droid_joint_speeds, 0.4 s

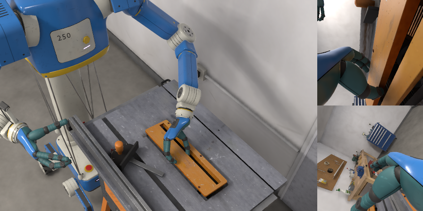R joints -7 38 12 132 60 -35 94, 523 -239 302, 47 87 12, 87 -44 -23, 96, tips 15 -12 123, 21 106 124, 4 106 125. L joints 27 44 -38 96 75 -32 -76, 621 114 35, 67 -13 -73, 0 99 -17, 55, tips 16 -12 124, 21 -83 125, 4 -80 125. Torso joints 665. Camera 1162 -396 1119, -54 41 -74, 60 80 1

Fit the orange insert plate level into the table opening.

[0.00, 0.00, 0.00, 0.00, 0.00, 0.00, 0.00, 0.00, 0.000, 0.000, 0.000, 0.000, 0.000, 0.000, 0.000, 0.000, 0.000, 0.02, -0.03, -0.02, -0.12, 0.14, -0.03, -0.14, 0.58, 0.000, 0.003, 0.000, -0.001, -0.003, 0.000, 0.000, 0.000, 0.000, 0.000]
